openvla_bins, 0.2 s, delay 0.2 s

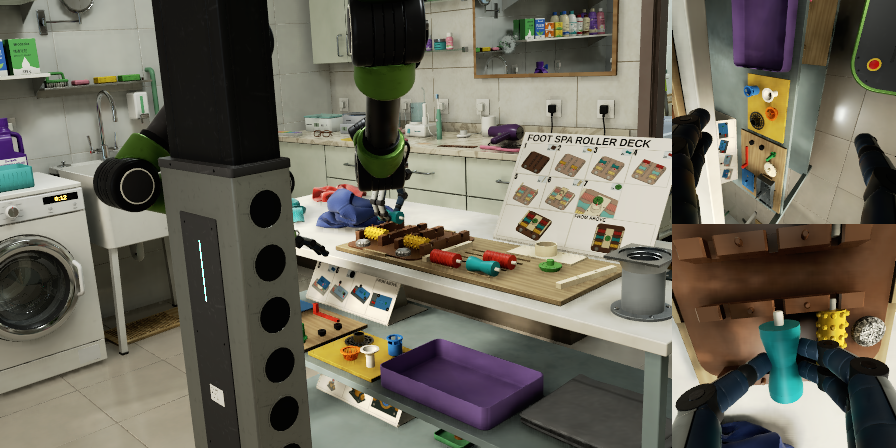R 146 -28 1899, 6 97 24, -76 20 -62, 20, tips 0 -18 144, 12 19 146, -12 19 146. L -81 115 1685, 46 71 53, -61 69 -40, 126, tips 0 75 145, 12 -74 147, -12 -74 147. Base. Camera 509, -7 -97 -24

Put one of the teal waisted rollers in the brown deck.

128 137 130 128 128 128 11 128 128 128 128 128 128 128 128 128 128 128 128 128 128 128 255 128 128 128 128 128 128 128 128 128 128 128 128
